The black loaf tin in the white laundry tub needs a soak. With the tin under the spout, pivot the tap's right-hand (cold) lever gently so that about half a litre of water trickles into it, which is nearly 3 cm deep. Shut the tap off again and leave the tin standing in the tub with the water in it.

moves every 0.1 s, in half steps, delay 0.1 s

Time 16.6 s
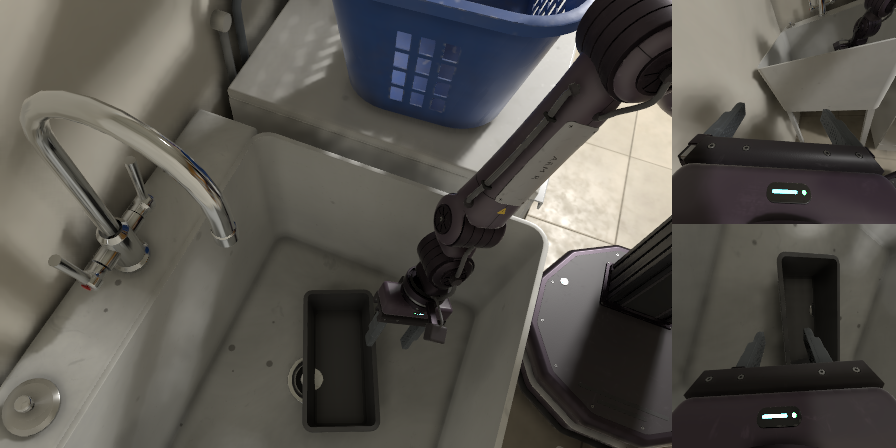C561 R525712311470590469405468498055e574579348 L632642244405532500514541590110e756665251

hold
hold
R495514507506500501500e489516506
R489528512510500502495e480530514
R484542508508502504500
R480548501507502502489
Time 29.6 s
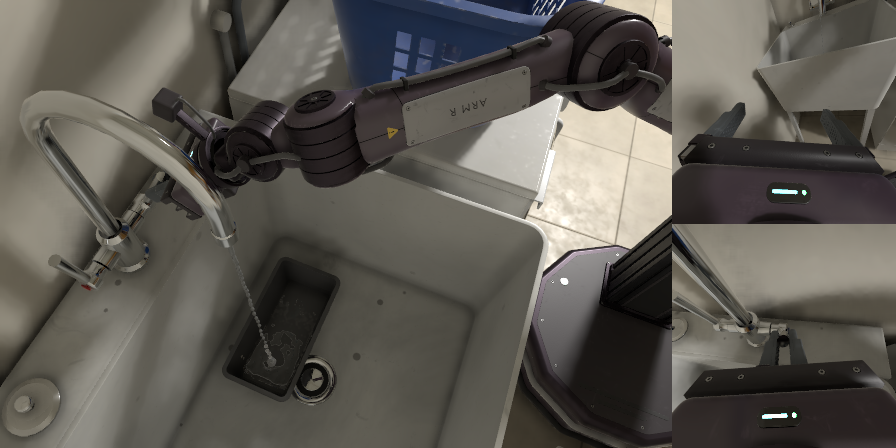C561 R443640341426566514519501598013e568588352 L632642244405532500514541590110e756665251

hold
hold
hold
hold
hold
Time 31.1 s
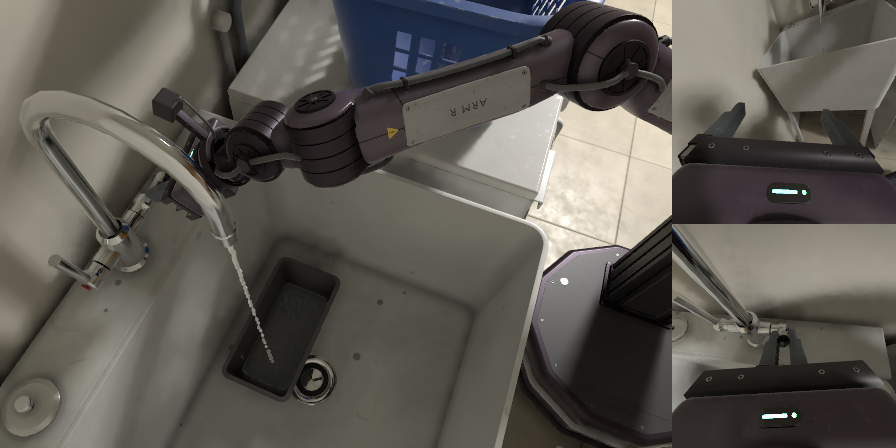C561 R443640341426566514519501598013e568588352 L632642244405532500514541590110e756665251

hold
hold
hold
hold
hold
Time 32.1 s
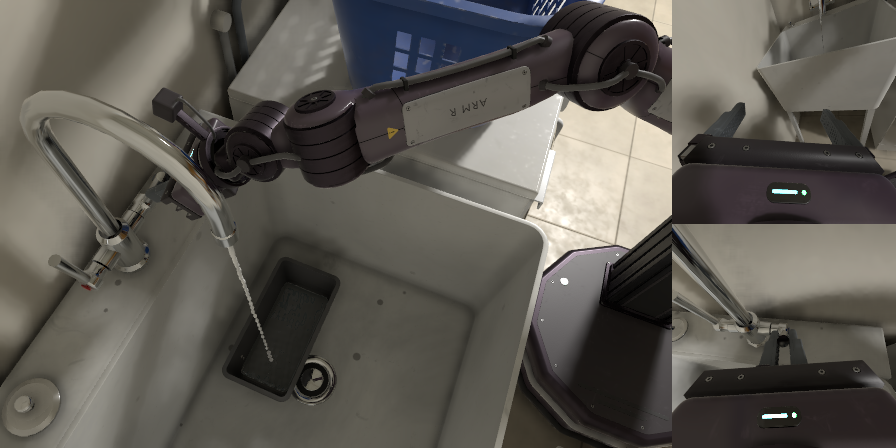C561 R443640341426566514519501598013e568588352 L632642244405532500514541590110e756665251

hold
hold
hold
hold
hold
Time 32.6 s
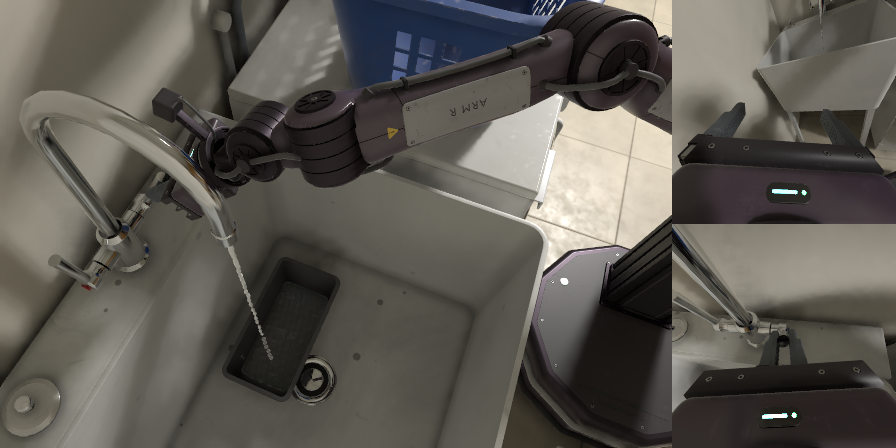C561 R443640341426566514519501598013e568588352 L632642244405532500514541590110e756665251

hold
hold
hold
hold
hold
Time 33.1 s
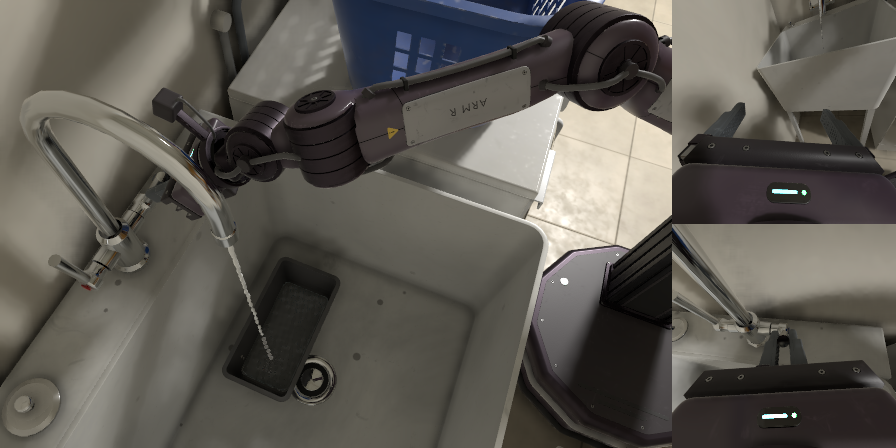C561 R443640341426566514519501598013e568588352 L632642244405532500514541590110e756665251

hold
hold
hold
hold
hold
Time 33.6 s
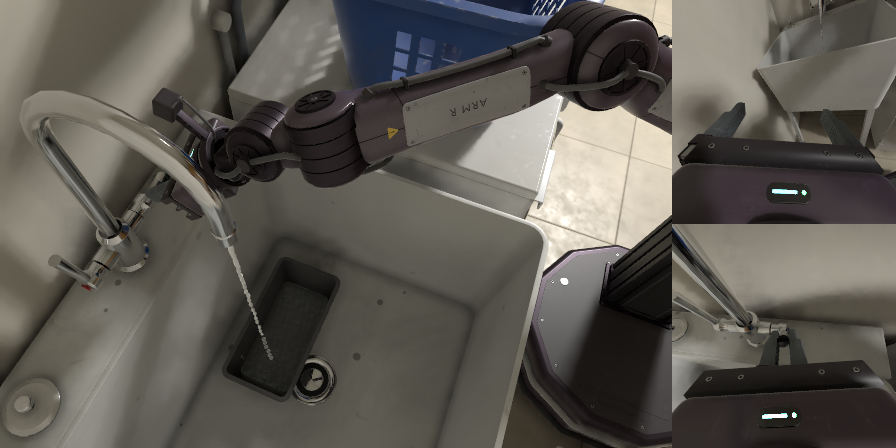C561 R443640341426566514519501598013e568588352 L632642244405532500514541590110e756665251

hold
hold
hold
hold
hold
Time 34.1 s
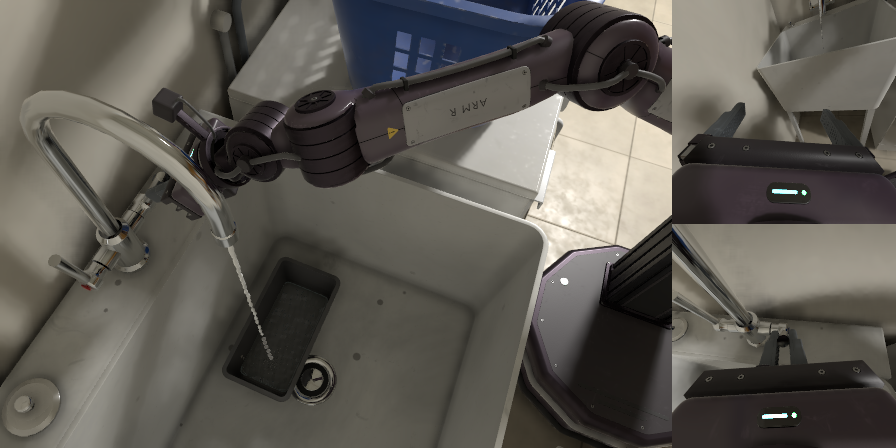C561 R443640341426566514519501598013e568588352 L632642244405532500514541590110e756665251

hold
hold
hold
hold
hold
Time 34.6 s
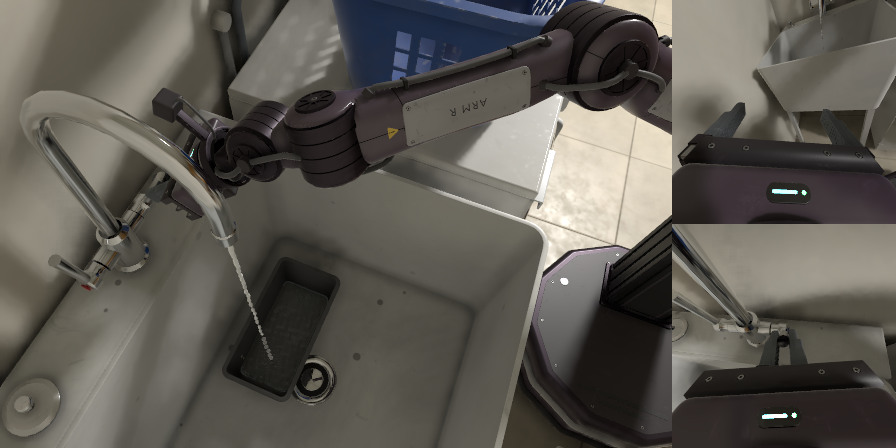C561 R443640341426566514519501598013e568588352 L632642244405532500514541590110e756665251

hold
hold
hold
hold
hold
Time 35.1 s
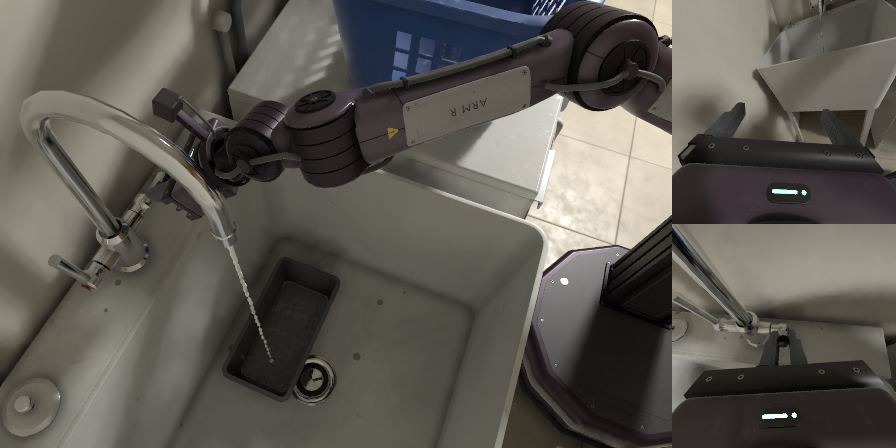C561 R443640341426566514519501598013e568588352 L632642244405532500514541590110e756665251

hold
hold
hold
hold
hold
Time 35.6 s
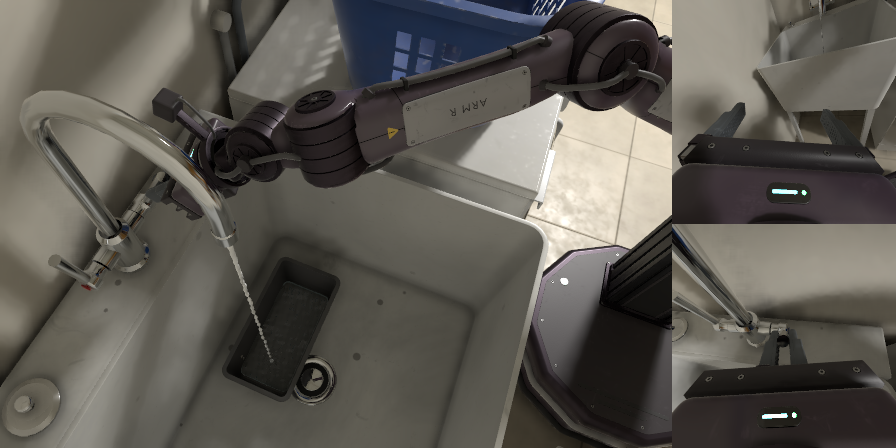C561 R443640341426566514519501598013e568588352 L632642244405532500514541590110e756665251

hold
hold
hold
hold
hold
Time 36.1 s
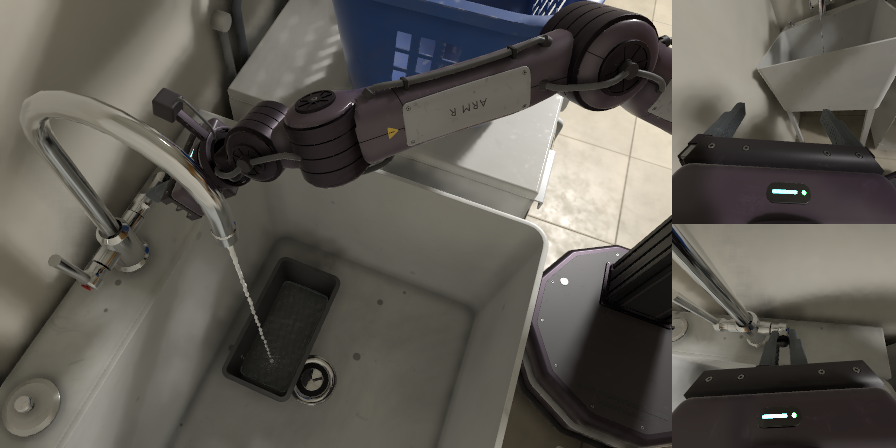C561 R443640341426566514519501598013e568588352 L632642244405532500514541590110e756665251

hold
hold
hold
hold
hold
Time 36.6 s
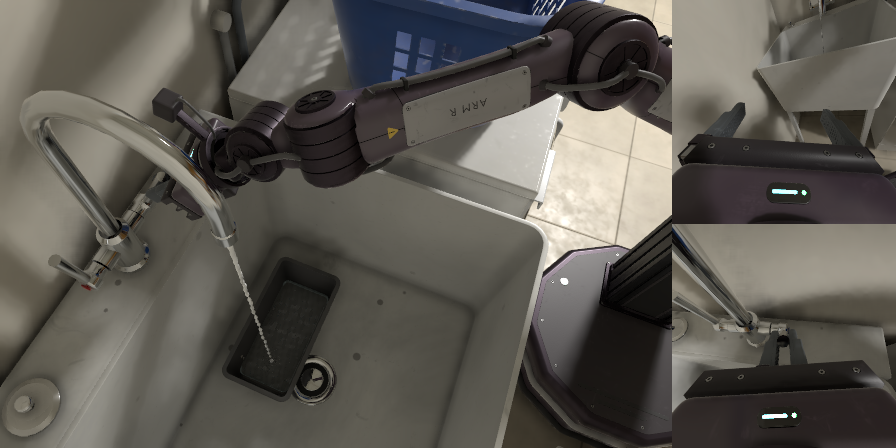C561 R443640341426566514519501598013e568588352 L632642244405532500514541590110e756665251

hold
hold
hold
hold
hold
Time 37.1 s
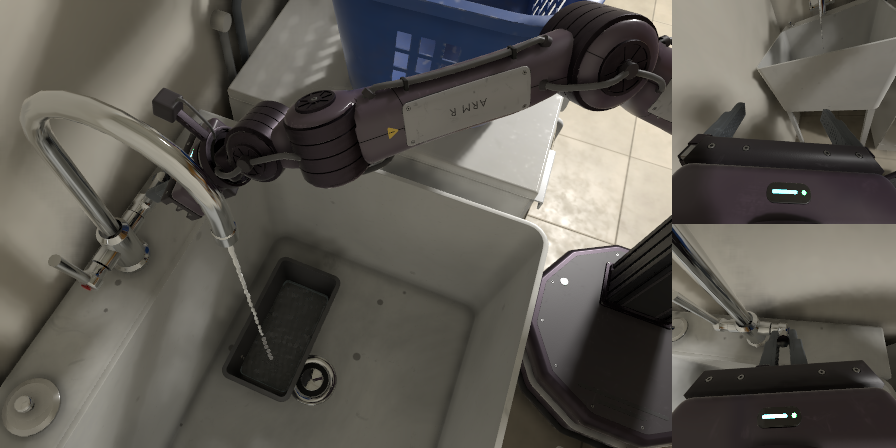C561 R443640341426566514519501598013e568588352 L632642244405532500514541590110e756665251

hold
hold
hold
hold
hold
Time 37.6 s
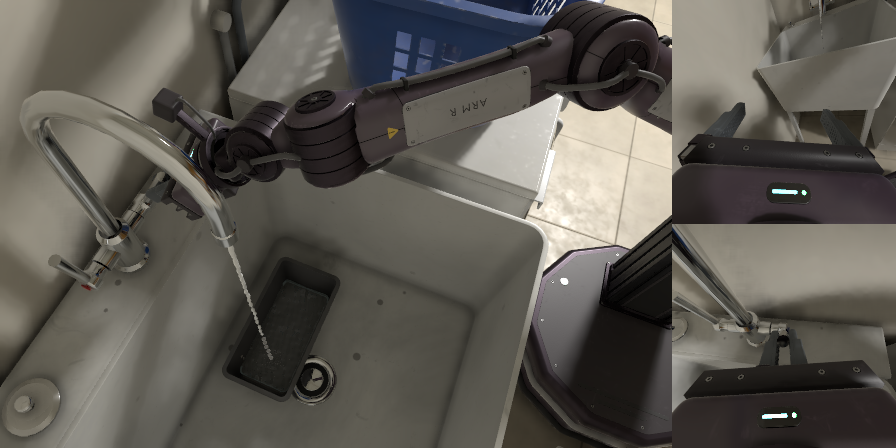C561 R443640341426566514519501598013e568588352 L632642244405532500514541590110e756665251

hold
hold
hold
hold
hold
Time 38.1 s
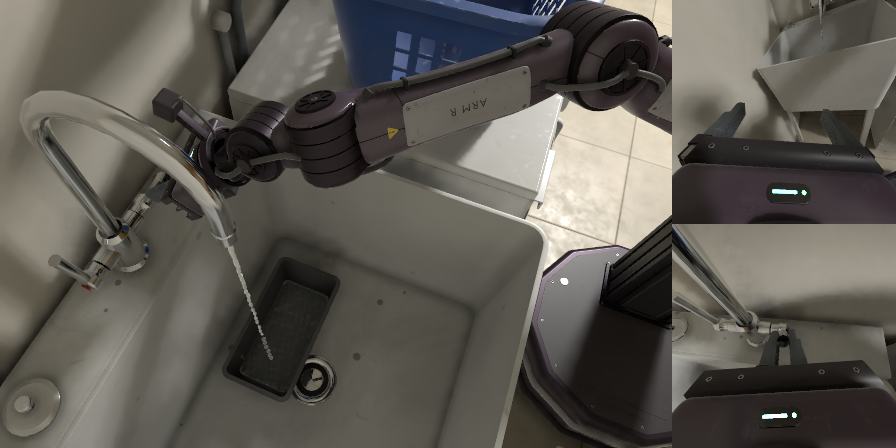C561 R443640341426566514519501598013e568588352 L632642244405532500514541590110e756665251

hold
hold
hold
hold
hold
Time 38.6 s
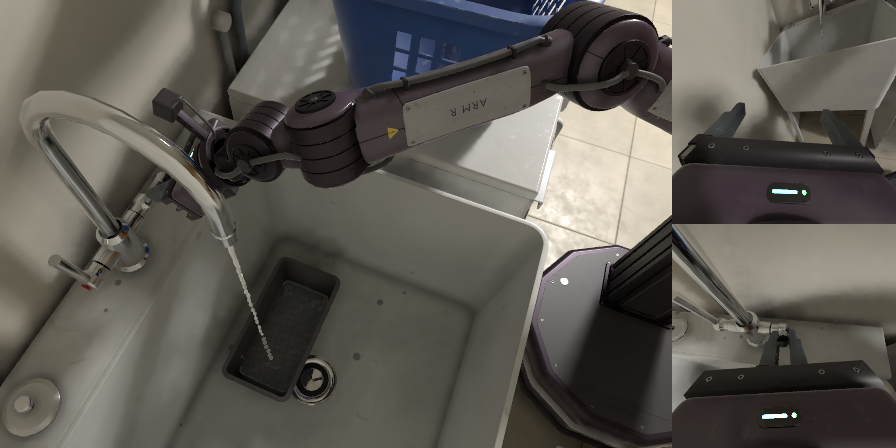C561 R443640341426566514519501598013e568588352 L632642244405532500514541590110e756665251

hold
hold
hold
hold
hold
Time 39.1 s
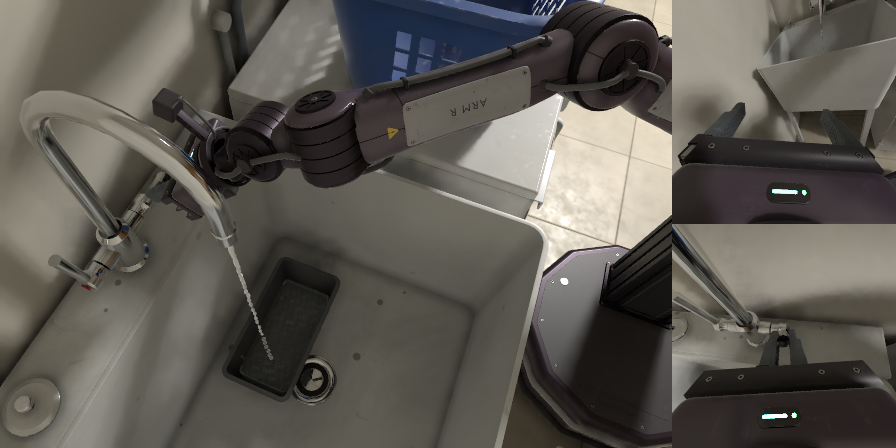C561 R443640341426566514519501598013e568588352 L632642244405532500514541590110e756665251

hold
hold
hold
hold
hold
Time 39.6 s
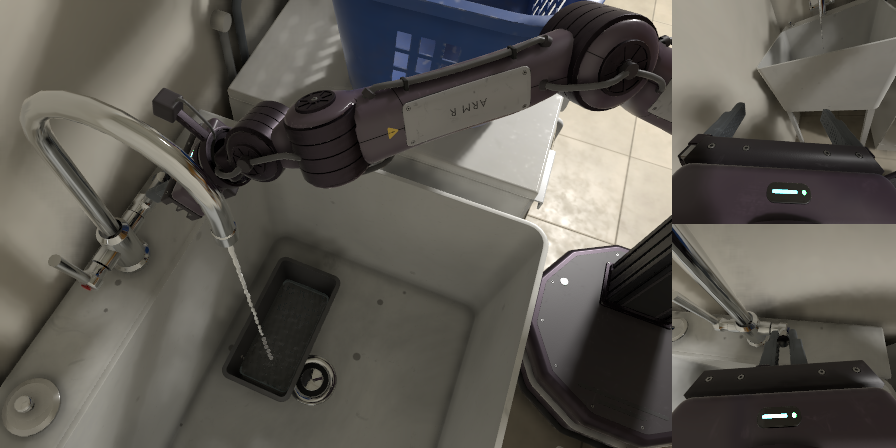C561 R443640341426566514519501598013e568588352 L632642244405532500514541590110e756665251

hold
hold
hold
hold
hold
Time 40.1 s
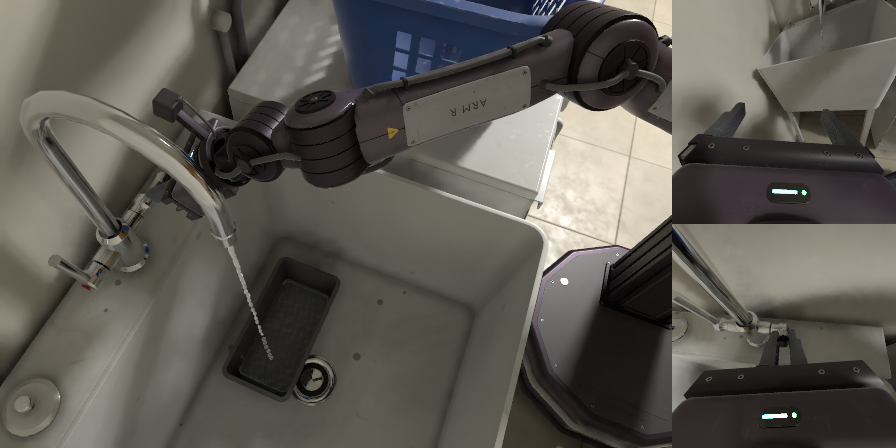C561 R443640341426566514519501598013e568588352 L632642244405532500514541590110e756665251

hold
hold
hold
hold
hold
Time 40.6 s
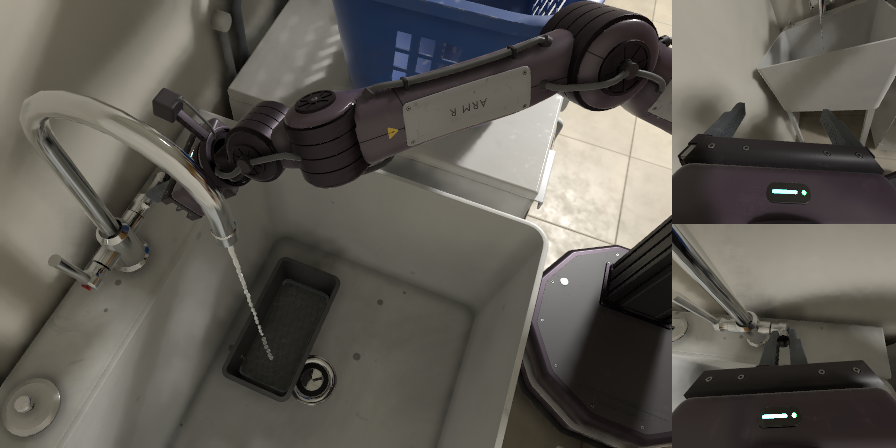C561 R443640341426566514519501598013e568588352 L632642244405532500514541590110e756665251

hold
hold
hold
hold
hold
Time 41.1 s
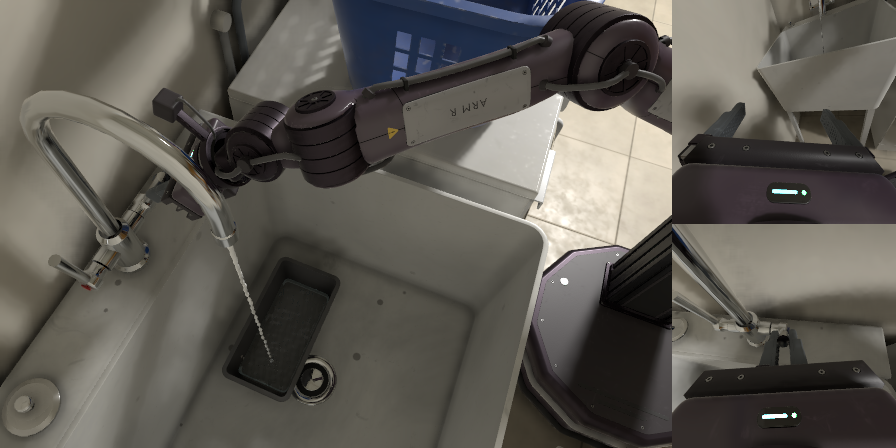C561 R443640341426566514519501598013e568588352 L632642244405532500514541590110e756665251

hold
hold
hold
hold
hold
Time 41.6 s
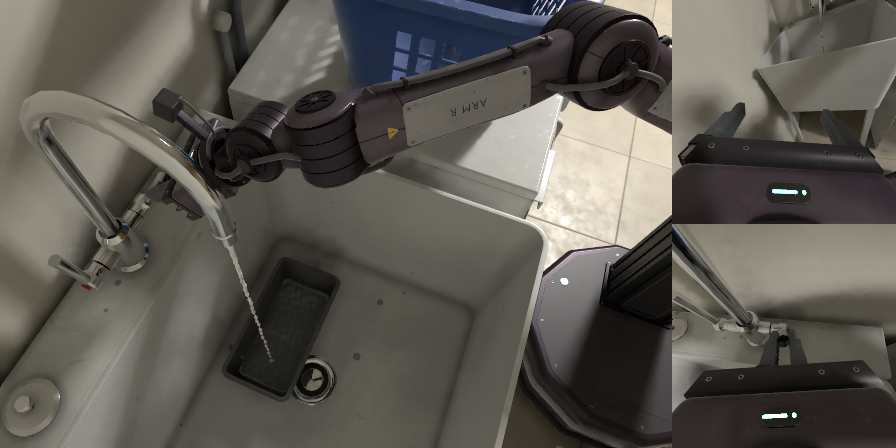C561 R443640341426566514519501598013e568588352 L632642244405532500514541590110e756665251

hold
hold
hold
hold
hold
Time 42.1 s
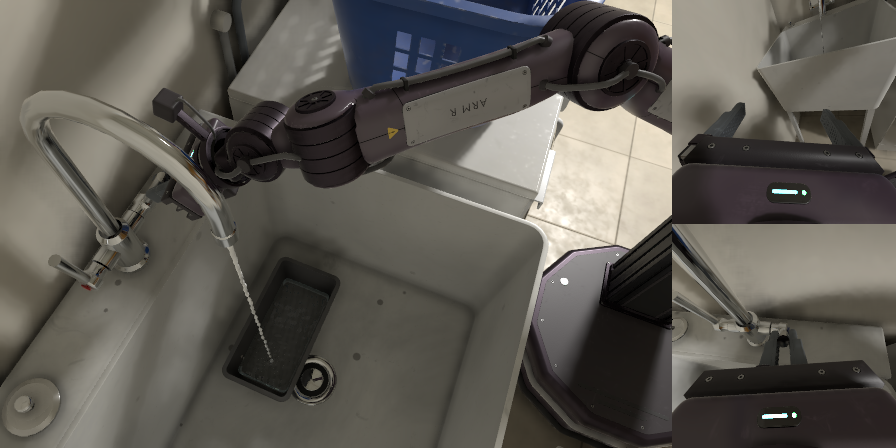C561 R443640341426566514519501598013e568588352 L632642244405532500514541590110e756665251

hold
hold
hold
hold
hold
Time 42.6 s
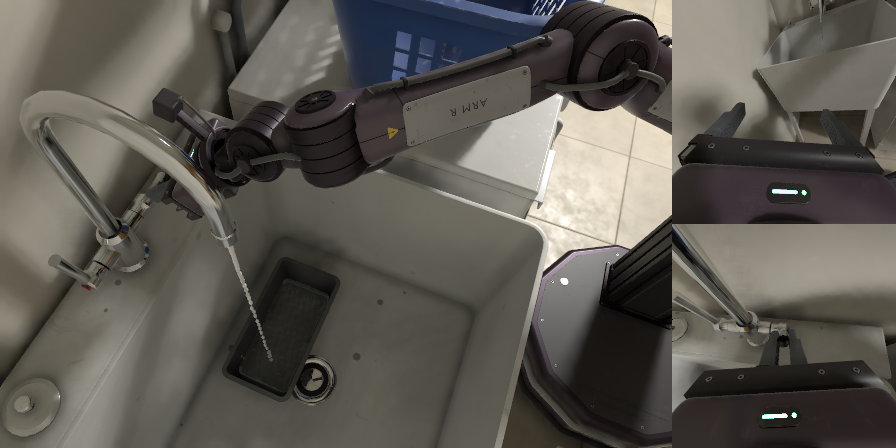C561 R443640341426566514519501598013e568588352 L632642244405532500514541590110e756665251

hold
hold
hold
hold
hold
